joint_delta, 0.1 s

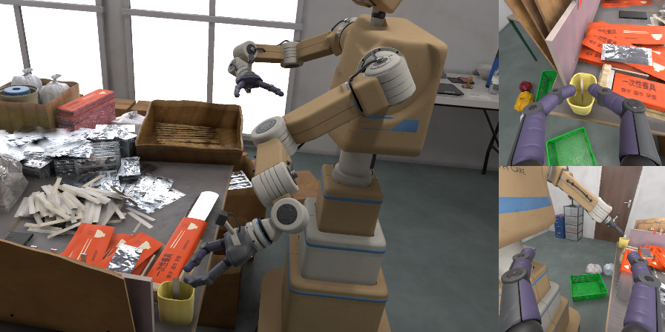R joints 54 41 -53 89 -65 53 121, 330 -92 288, -35 93 -7, 93 36 0, 126, tips 0 -74 146, 0 74 147. L joints 58 -1 93 100 46 -88 -42, 418 587 121, 80 17 -57, 21 -98 0, 16, tips 0 17 145, 0 -16 145. Torso joints 503. Camera 291 1254 725, 3 -89 -46, -99 -7 7

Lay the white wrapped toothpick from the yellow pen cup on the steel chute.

R500500500501500500500500 L539510549465475547474496t500499500i500501500
